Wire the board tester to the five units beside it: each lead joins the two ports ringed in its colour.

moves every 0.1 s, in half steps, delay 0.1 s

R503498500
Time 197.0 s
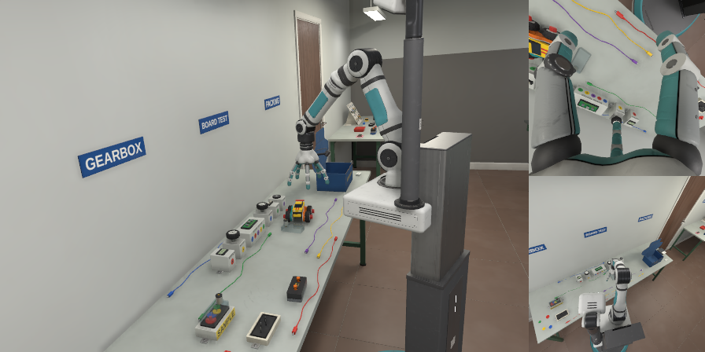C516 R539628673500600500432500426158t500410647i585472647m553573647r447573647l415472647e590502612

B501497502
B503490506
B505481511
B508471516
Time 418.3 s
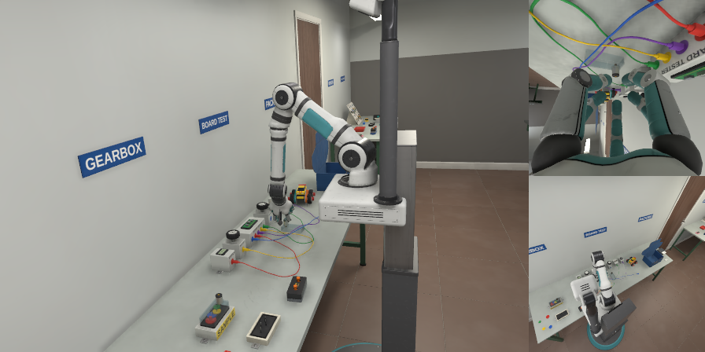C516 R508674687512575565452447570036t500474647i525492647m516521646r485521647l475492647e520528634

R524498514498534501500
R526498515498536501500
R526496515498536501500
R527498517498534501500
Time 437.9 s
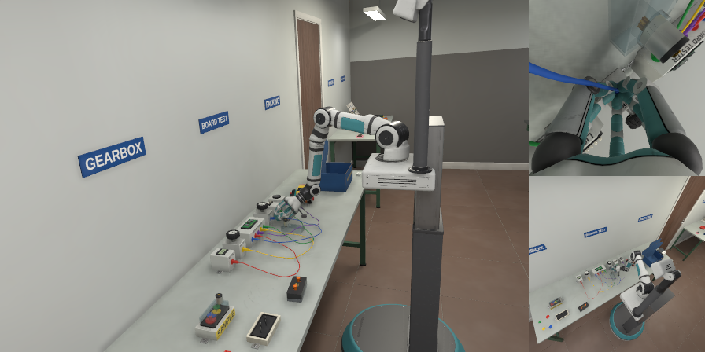C516 R500697737417553482444418514006t500487646i513496646m507508645r494508644l491496644e571565731

R493500498
R494502492
R491502495
R486500499
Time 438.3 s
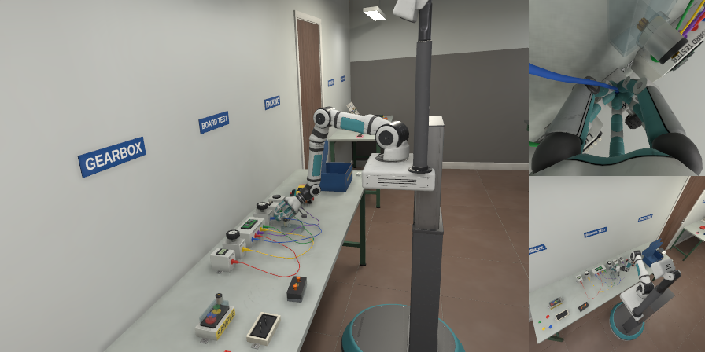C516 R500697736417553482445418515007t500487646i513496646m507508645r494508644l491496644e570565731

R480498504
R475498508
R475498508
R481498505
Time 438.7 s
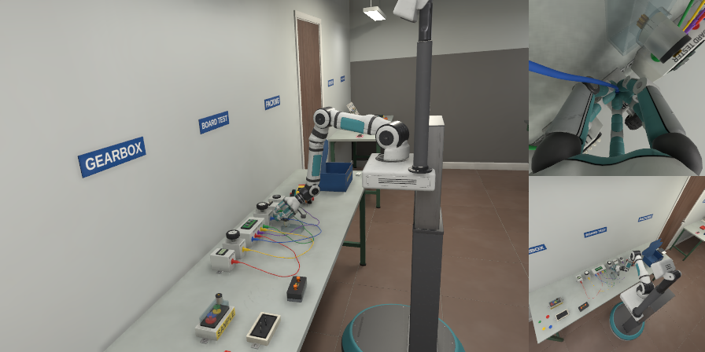C516 R498697737417553482444418514006t500486646i514495647m508507644r495507643l491495644e570566730

hold
R484498503
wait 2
R493498501t500506496i488505492m493495495r503495496l506504495
R500498497t500478504i516495503m510519505r486518506l479495506
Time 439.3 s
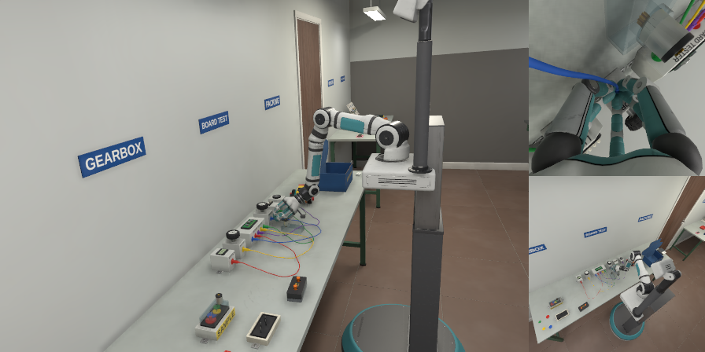C516 R499697736417553482444418514006t500486646i514495647m508507644r495507644l491495644e570565730

R503496497t500450504i549485503m530545505r468544506l447485506
R504494499t500440500i557481501m536552502r463551503l439482502
R505490503t500460497i545485497m528539497r464550497l454485497
R505494506t500455495i524492495r463553493
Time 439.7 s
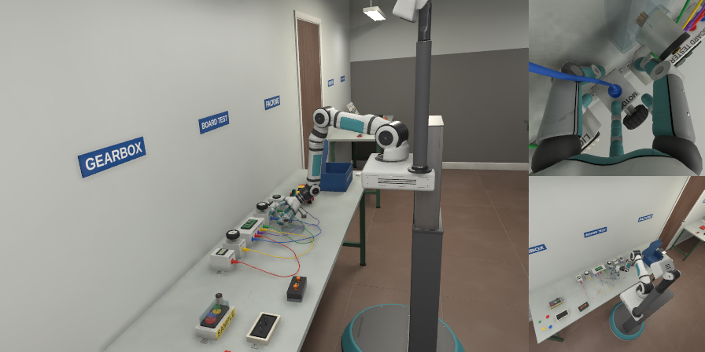C516 R500695735417552482445418514084t500453648i565479649m540555649r479528647l435479649e570564730

R501498507t500454493i511496497r461556489
R496494508t500451491i506498498r460557485
R495486507t500449489i502499499r460558482
R495478507t500451487r462556481
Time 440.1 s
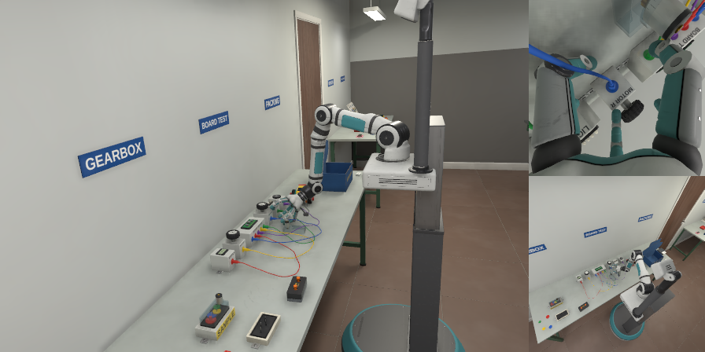C516 R501691736416552483446417515142t500432646i575475646m545563646r446573642l426476647e572560730

R515470496i499501501r500501501
R526454491t500469489r513481510
R524450491t500483493r515478511
R518452493t500506503i499500500r510486506
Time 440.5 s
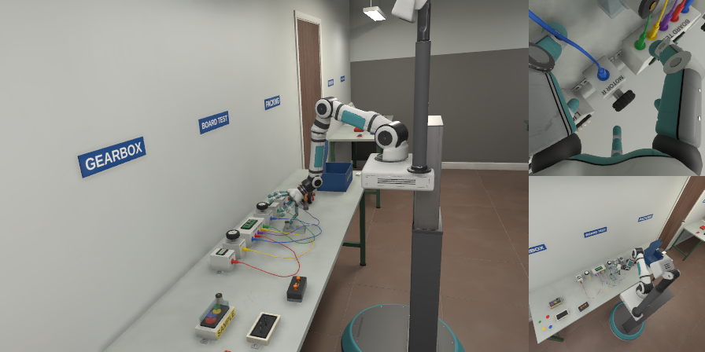C516 R504682735417553483444418515158t500399637i575476647m545563646r449570644l426476647e575550729

R512462495t500519508
R507474499t500520508r502497501
R502484512502504499500t500514505
R497492528502510499500
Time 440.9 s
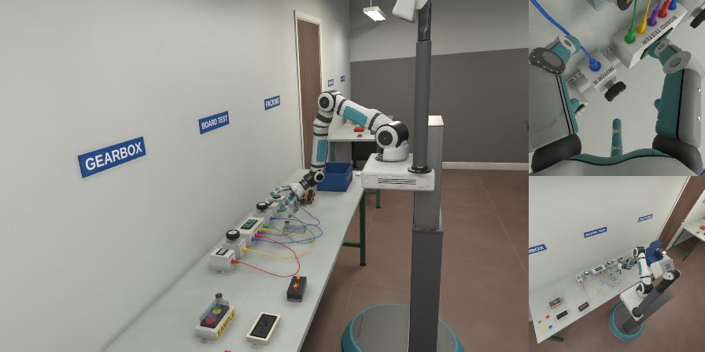C516 R506676736417554484444418515142t500419646i574476647m545563646r454564647l426476647e577544727

R492494550503518497500t500503501
R490492570502526496500
R491490583501532494500
R491488593501534494500
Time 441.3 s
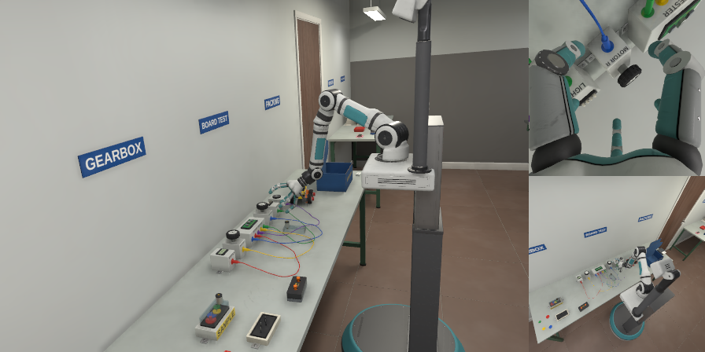C516 R503675750417556500445420524140t500422647i574476647m545563646r454564647l426476647e578543728

R494488593501536494500
R500490591499536496500
R504490587497536497500
R508490585496538495500
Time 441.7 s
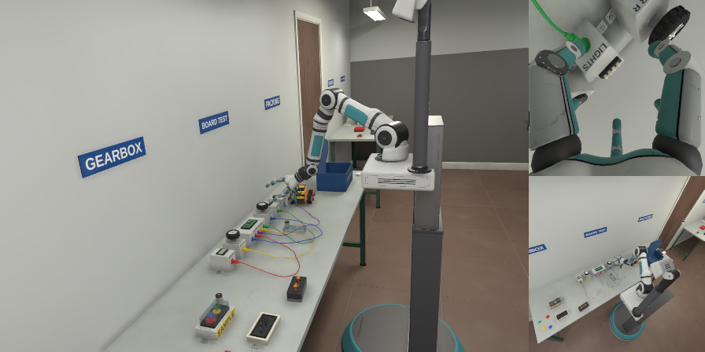C516 R503673772422559520451422539140t500422647i574476647m545563646r454564647l426476647e580543729

R511490582495538497500
R512492578494536499500
R514492574494536499500
R516492570492536499500
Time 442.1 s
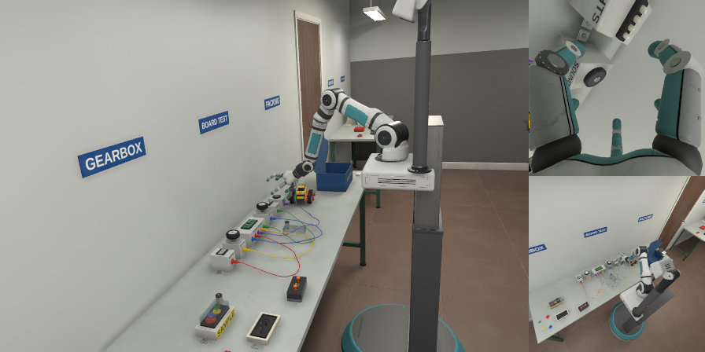C516 R505672790431562538463425555140t500422647i574476647m545563646r454564647l426476647e581543731

R518492566490534500500
R520492562490534500500
R520492559488534502500
R519494554487534503500
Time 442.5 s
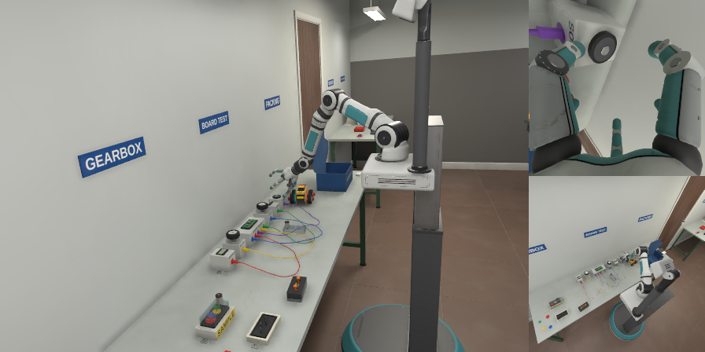C516 R510671805442565549480430569140t500422647i574476647m545563646r454564647l426476647e582544732

R521496550487534506500
R520496546487532506500
R519496542484530503500
R519496536483528501500
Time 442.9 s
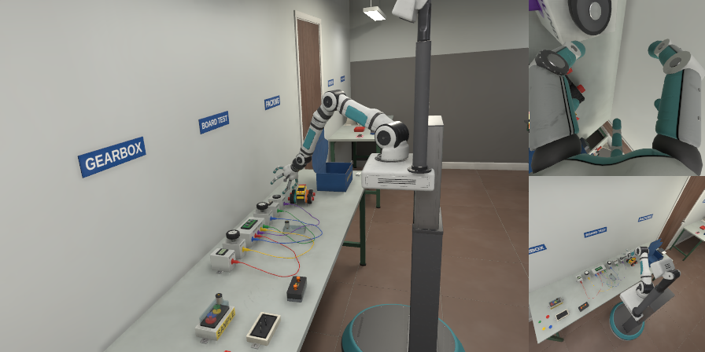C516 R514670816453569554501439579140t500422647i574476647m545563646r454564647l426476647e583546734

R522496526479520497500
R520498515477510491500
R526498512476508486500
R535500510474510485500
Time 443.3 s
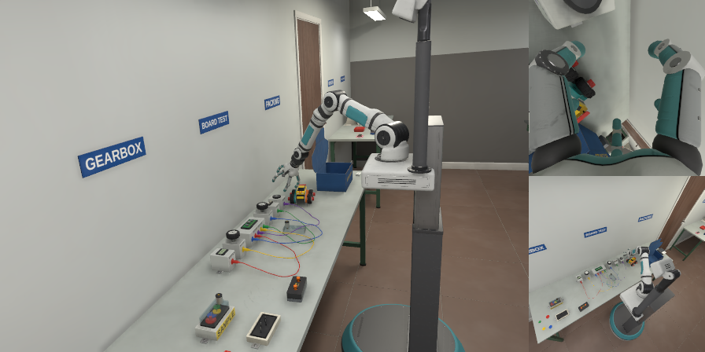C516 R518671820464581546507453588140t500422647i574476647m545563646r454564647l426476647e585546736

R539500509473512483500
R538504505472512482500
R540506501471512480500
R541508497469512481500
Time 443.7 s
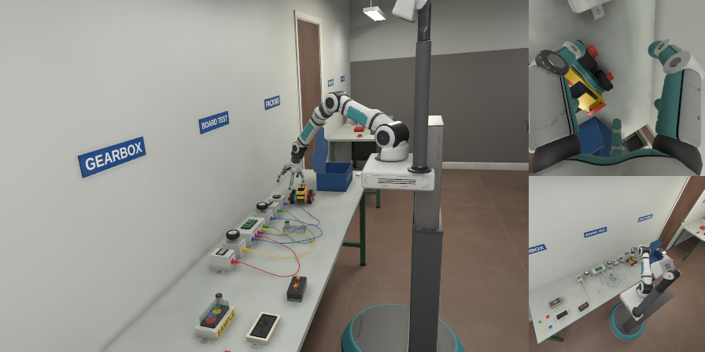C516 R527673821479593530511472595140t500422647i574476647m545563646r454564647l426476647e587549738

R543508496470512483500
R543510493472512482500
R541510490473512483500
R535508489479510487500
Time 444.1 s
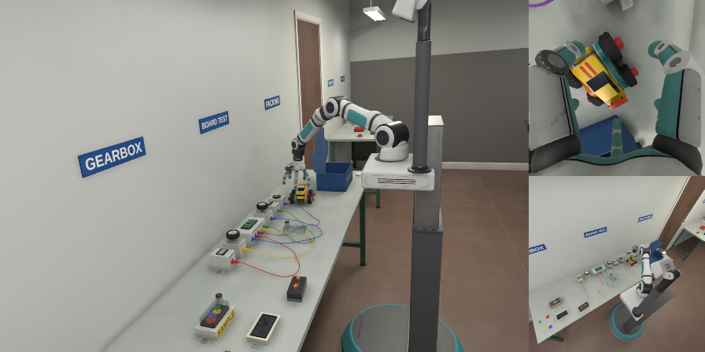C516 R537675819494599510517491598140t500422647i574476647m545563646r454564647l426476647e588556742

R526502491484508490500
R519496492489506493500
R512494493493502495500
hold
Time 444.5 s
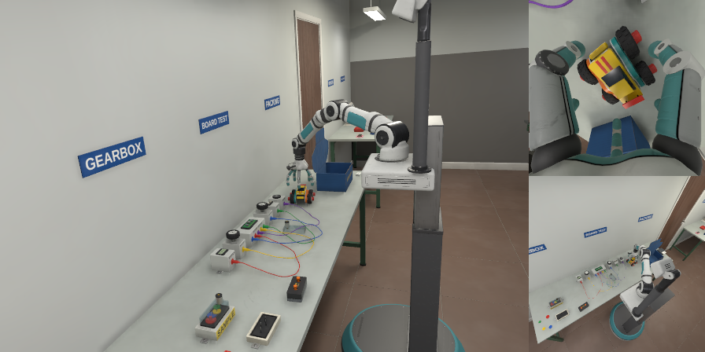C516 R541675817500600501521499598140t500422647i574476647m545563646r454564647l426476647e589559744

hold
R502496499
hold
hold
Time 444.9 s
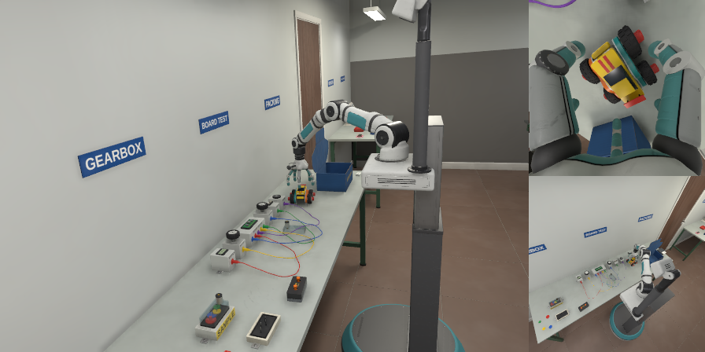C516 R542675817500600500521500598140t500422647i574476647m545563646r454564647l426476647e589559744

hold
R500498497
R499498496
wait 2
R503498497
hold
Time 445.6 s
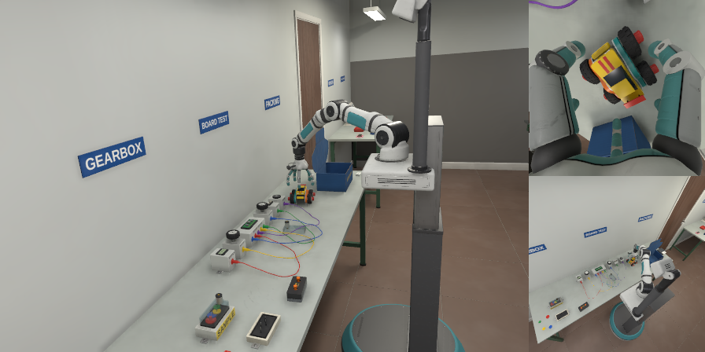C516 R541675817500600500521500598140t500422647i574476647m545563646r454564647l426476647e588559744

R502508499
R502518499
R502532499
R502540499
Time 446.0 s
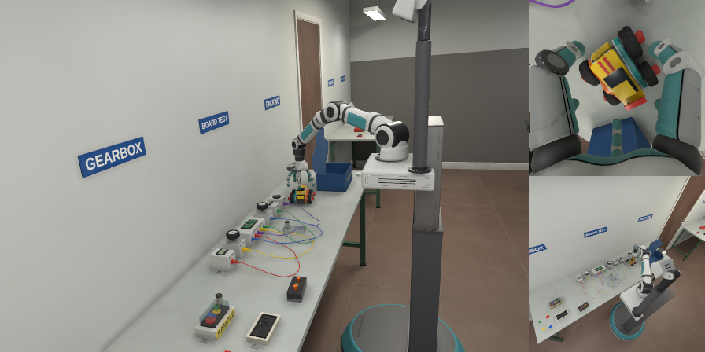C516 R541678817500600500521500598140t500422647i574476647m545563646r454564647l426476647e588562745

R502540496
R500530497
R500522500
R502516499
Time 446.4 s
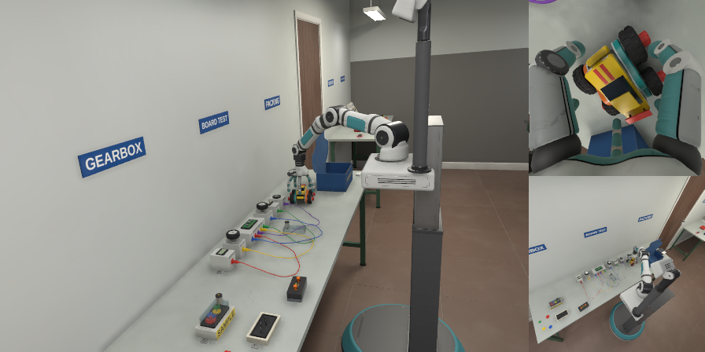C516 R541687817500600500521500598140t500422647i574476647m545563646r454564647l426476647e587568746

R502506499
R502500496
hold
hold
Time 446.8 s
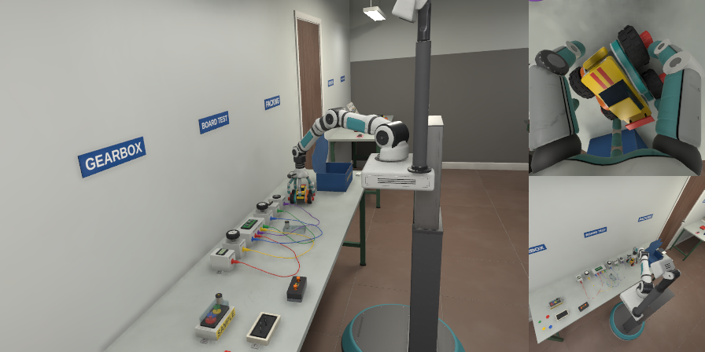C516 R541689817500600500521500598140t500422647i574476647m545563646r454564647l426476647e587569746

R502498499500502500500t500501500i499500500m499498500r501499500l501501500
Rt500504500i496501500m497495500r503496500l504502500
R502498499498502501500t500508500i493502500m495493500r505493500l507503500
Rt500510500i491503500m494492500r506492500l509503500
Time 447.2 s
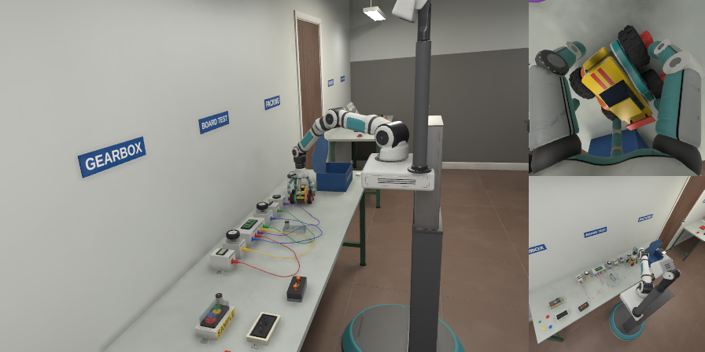C516 R541689817500600500522500598134t500425647i572476647m544560646r456561647l428477647e587569746

R500498497500500500500t500509500i490504500m493491500r506491500l510503500
R500498497t500506500i489504500m493490500r507490500l511503500
Rt500505500i502499500m492489500r508490500l511503500
Rt500505500m493490500r508490500l498499500
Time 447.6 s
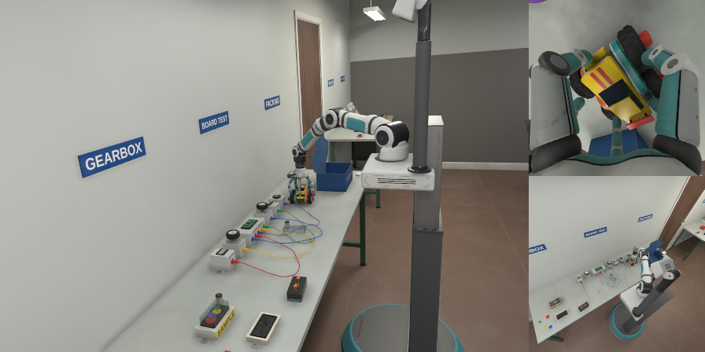C516 R541688818500600500522500598112t500435647i560481647m536549646r461553646l440481647e587569746

Rt500506500i506498500m500500501r508489501l494498500
Rt500507500r506491501
Rt500508500m501503500r506491500
Rt500499500r507490500
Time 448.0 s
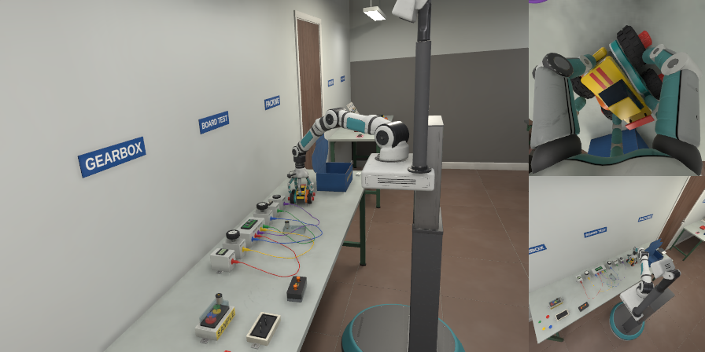C516 R541688817500600500522500598099t500442647i566479647m535547647r468545647l437480647e587569746

hold
Rt500511498i486505500m491488498r508488497l515505499
Rt500524496i470510497m481475494r516477492l530510496
Rt500532492i459513492m475467488r523467485l540513491
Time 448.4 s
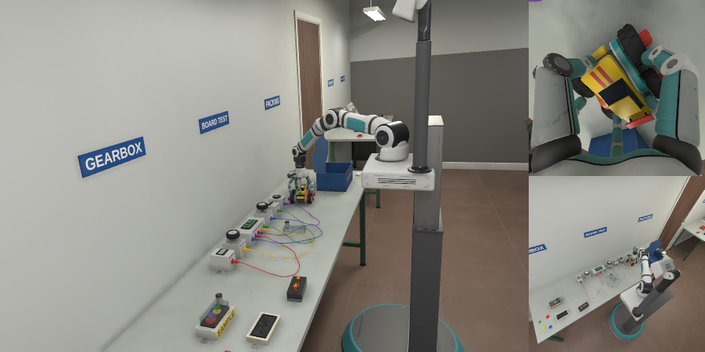C516 R541688818500600500522499598092t500443646i553483647m533541646r470542647l451484646e587569746

Rt500531492i470509493m477474490l528509492
Rt500537489i478507492m474472487r526467484l522507492
R502504496i478506493m474474488r526470486
R503498497t500535490l522505493
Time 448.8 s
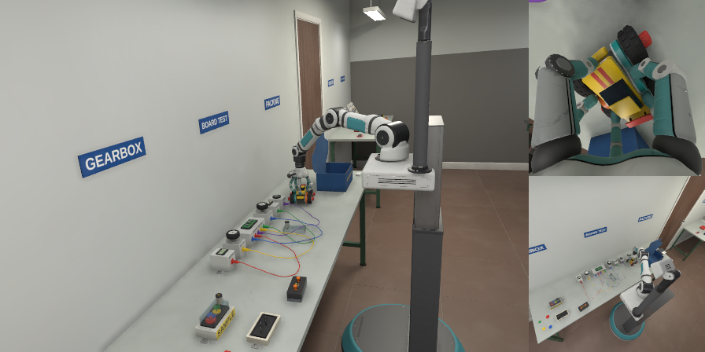C516 R541687817500600502522498598085t500446647i542487645m532538646r470537645l460488644e587568745

R502490499
R502478496i479502493m473478488r527474486l521505492
R502466490t500527491i488502496m476481489r525478487l512502496
R503446472
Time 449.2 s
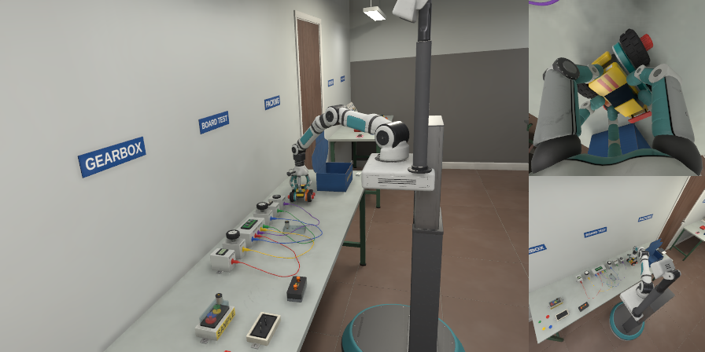C516 R541683816501600500522500598065t500458645i532493642m531527645r472524644l471496641e587564745

R501432448i490499497m476482487r524482486l510497497
R498444422
R496470407
R496490404t500519493i489497497m475485488r525486487l511496496
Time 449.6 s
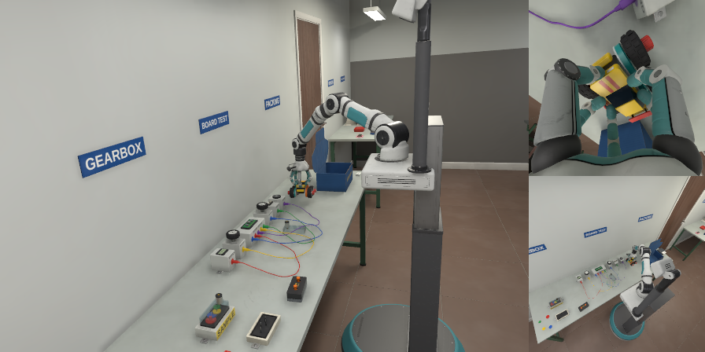C516 R541674801500600500522500597062t500458645i531494642m531525644r471522644l471496641e587546737

R496494404
R498494403
R498494403
R498494403
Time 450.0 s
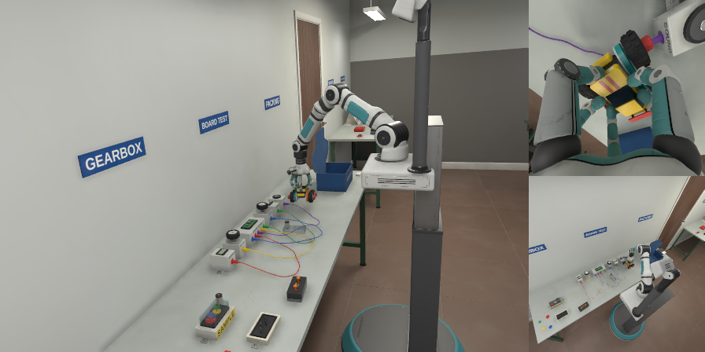C516 R540674780500600500522500597062t500458645i531494642m531525645r471522644l471496641e585535728

R498494403
R498494403i489496498m474486488r526487487l511495497
R498498406
R499512410
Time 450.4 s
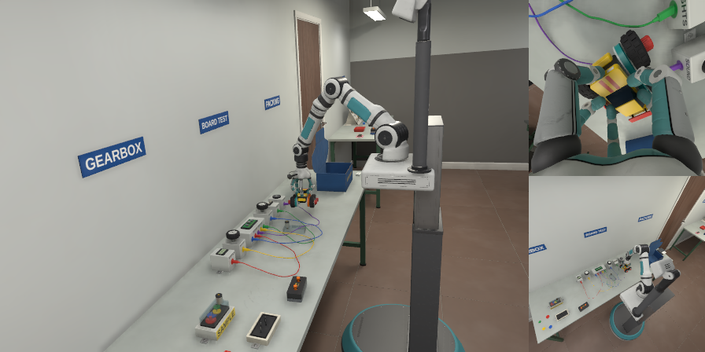C516 R539674759500600500522500597062t500458645i531494642m531525645r471522644l471496641e583528719

R499528420t500514495i495493499m477491491r524492490l506492499
R500540450t500510497i500491501m481496494r521497494l500490501
R502544477t500505499i506489503m484502497r517502497l494489503
R502536493t500501500i511491503m488507499r513507499l488490504
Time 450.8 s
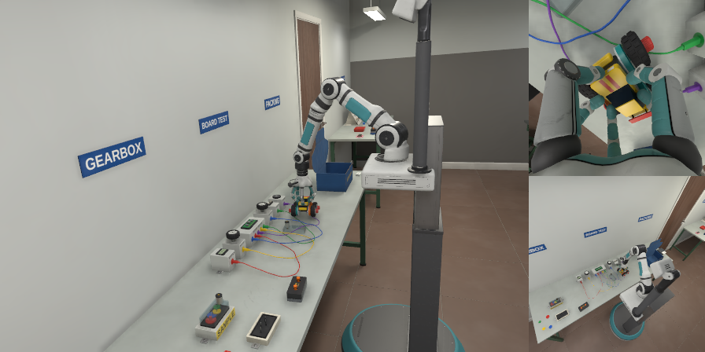C516 R539683747500600500522500597063t500460645i534487644m531528645r472525645l470488642e578531716

R502524499t500498501i513498503m491503500r508503499l486497504
R504520502t500499500i508501501m490502500r509502499l492501502
R505520503t500502499i502503500m489500499r510500499l498502500
R505516503t500504498i498502499r511501499l503502499
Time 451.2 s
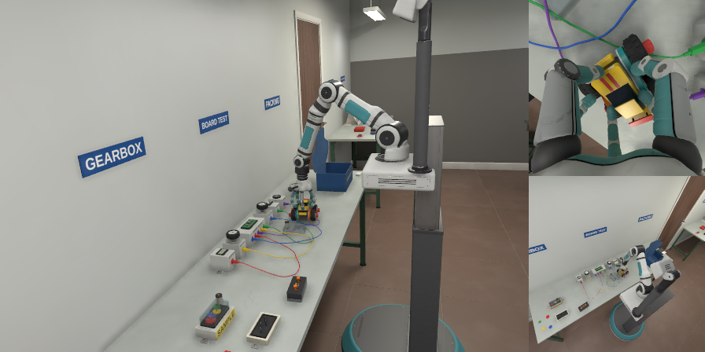C516 R538686746499600501522499598065t500457645i545485646m531527643r471523643l458486646e576533717

Rt500506498i496502499m488500499r512500499
Rt500507498i495501499m488499499l504502499
Ri495501499m487499499r514499499l504501499
R507518502t500508498m489497499r512497498
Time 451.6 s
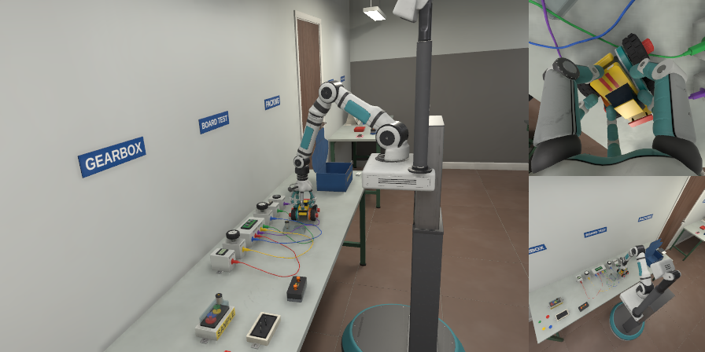C516 R538686746500600501522499598065t500457645i540487645m531526643r471523643l463488644e576533717

Rt500500501i505499501m494503501r507504501l495498501
Rt500486502i518495502m503517504r496519505l481494503
Rt500476501i526492502m511528504r488531505l472491502
R506516501t500478500i521493501m513531504r485535504l477493501
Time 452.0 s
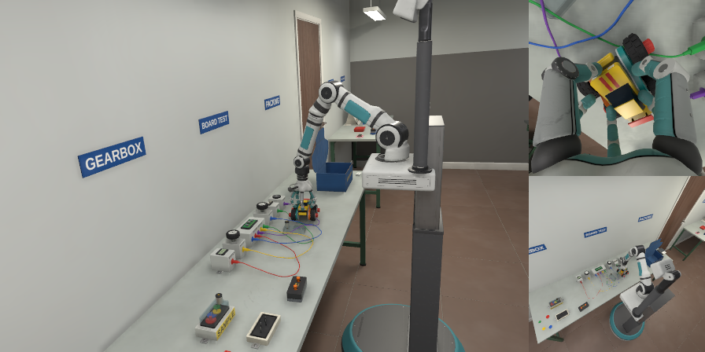C516 R538686746500600502522498597079t500443647i554483647m532532644r470527643l447483647e576533717

Rm514531502r483536503
Rm504513500r490525499
Ri503499500m499503500r500505499
Ri504500500m497497500r504496500
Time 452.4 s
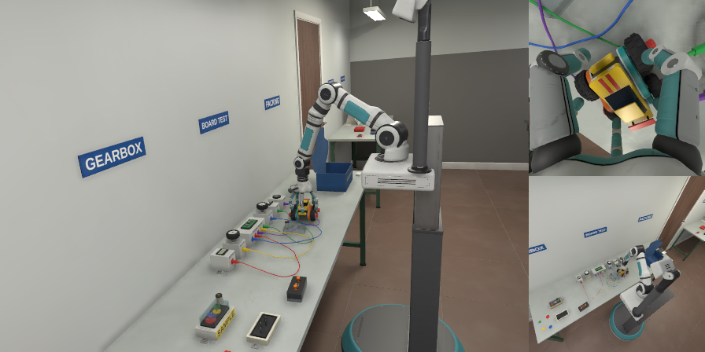C516 R539688747499600500522500597130t500431646i564479647m543560647r456563646l435479647e576535718

Ri504499500
hold
R503498500i504499500
R503496500r500499500
R503492500i504499500
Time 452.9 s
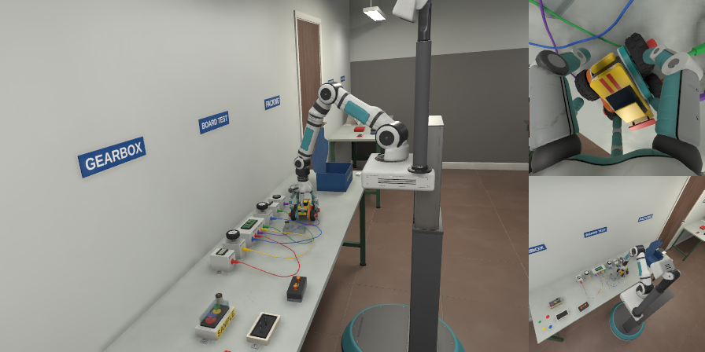C516 R539688747499600500522500597124t500431646i567479647m541557647r459557646l434479647e576534718

R502484499i502499500
R502478499i499500500
R503472500
R506466498
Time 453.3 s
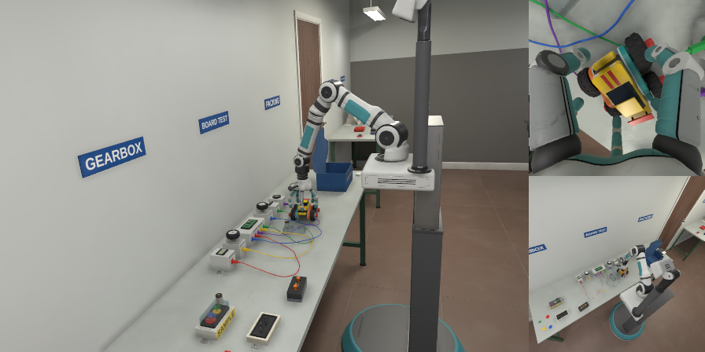C516 R539683747500600500522500598124t500431646i568478647m541557647r459557646l434479647e578531717

R510458497i499500500
R529448489i499500500
R550444482
R563448476
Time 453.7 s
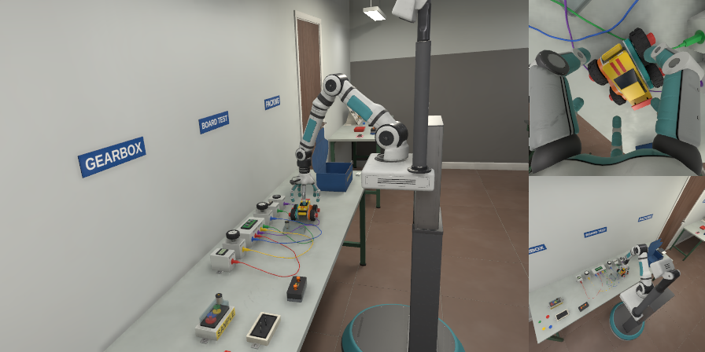C516 R545673744500600500522500598124t500431646i567478647m541557647r459557646l434479647e585522712

R566456474
R557468478
R544476484
R531484490
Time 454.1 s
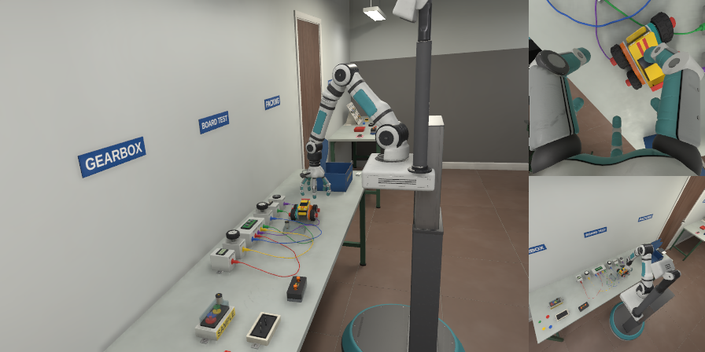C516 R557665739500600500522500597124t500431646i567478647m541557647r459557646l434479647e594513708

R522488492
R513494494
hold
hold
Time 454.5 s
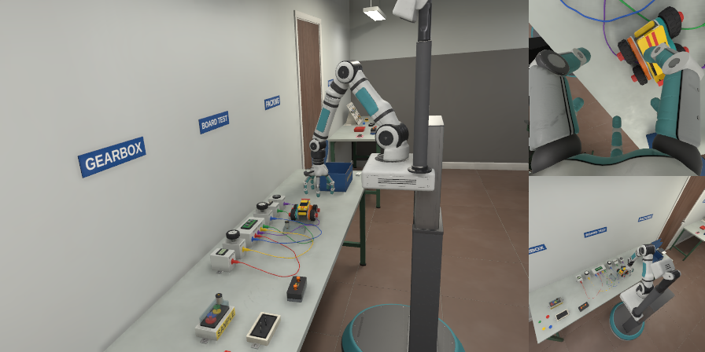C516 R560664738500600500522500598124t500431646i567478647m541557647r459557646l434479647e596511707

hold
hold
R503498500
hold
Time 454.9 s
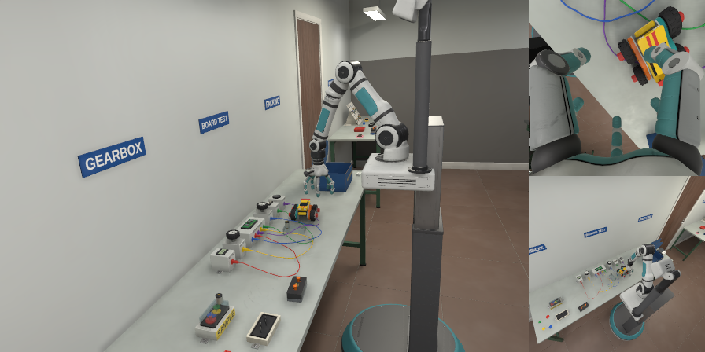C516 R560664738500600500522500598124t500431646i567478647m541557647r459557646l434479647e596511707

hold
hold
hold
hold
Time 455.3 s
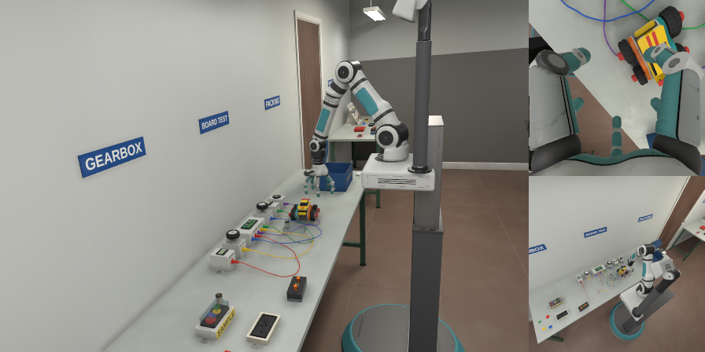C516 R560664738500600500522500598124t500431646i567478647m541557647r459557646l434479647e596511707

done
